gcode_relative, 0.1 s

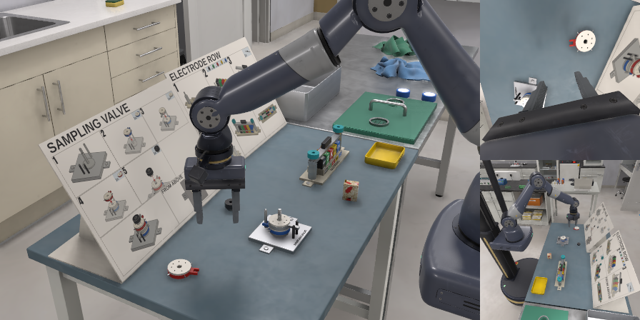R 546 217 99, -1 0 -100, 87 49 -1, 59. Base. Camera 73 940 666, 45 -77 -46, -87 -50 -2

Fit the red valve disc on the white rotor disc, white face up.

G91 G1 X6.8 Y13.3 Z0.7 A0.1 B0.0 C12.1 S59.0
